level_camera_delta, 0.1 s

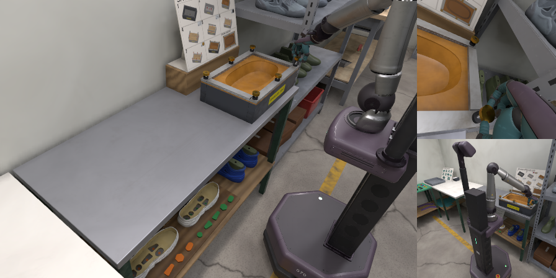R 461 553 1277, -1 100 0, -40 -1 92, 13, tips 17 27 106, 17 65 108, 7 45 64, -10 42 57, -22 42 52. Base. Camera 1509, 4 64 77, 100 -7 0

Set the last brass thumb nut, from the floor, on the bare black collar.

R499502500500500500487t500502499i501494498m500500500r500499500l501499501 B500500500
